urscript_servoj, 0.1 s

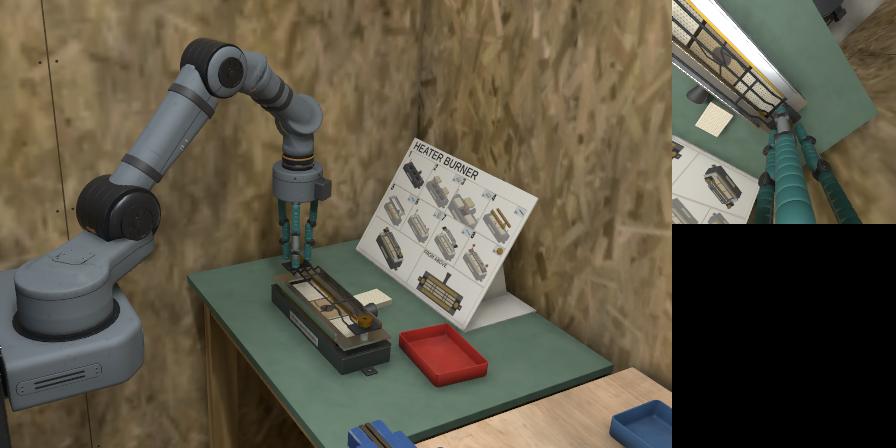R joints -43 26 37 93 -15 58 93, 560 229 103, 0 1 -100, -100 2 0, 34. Torso joints 797. Base. Camera -110 -1090 826, 46 79 -40, 87 -49 3
servoj([-0.7513, 0.4506, 0.6506, 1.6217, -0.2612, 1.0096, 1.6158])
rq_move(186)
set_torso([0.797])
set_base([0.000, 0.000, 0.0000])

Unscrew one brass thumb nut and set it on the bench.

servoj([-0.8534, 0.5849, 0.6721, 1.5767, -0.2725, 1.0353, 1.9790])
rq_move(224)
